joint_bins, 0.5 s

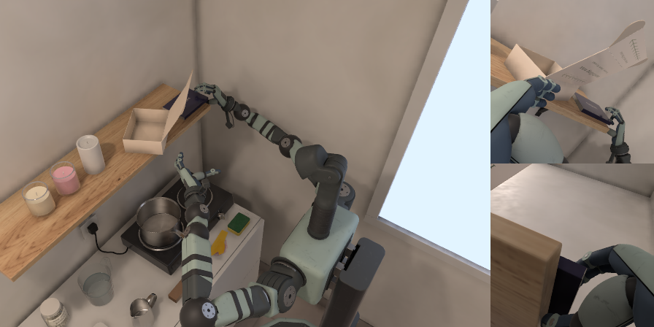R joints 93 31 48 23 -67 -2 -38, 731 -280 1369, 82 58 -1, 1 0 100, 38, tips 13 14 105, 20 65 105, 5 65 105, -9 34 55. L joints 154 58 54 126 7 7 37, 459 51 1442, 9 -100 -1, -100 -9 -1, 81, tips 13 30 91, 18 -108 91, 3 -109 93, -11 -109 89. Torso joints 831. Camera -160 812 2466, 36 -59 -73, -84 -55 4

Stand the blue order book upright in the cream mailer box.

128 128 128 127 128 127 128 73 128 134 128 128 121 128 128 121 128 128 128 128 128 128 128 128 128 128 128 255 128 128 128 128 128 128 128 128 128 128 128 128 128
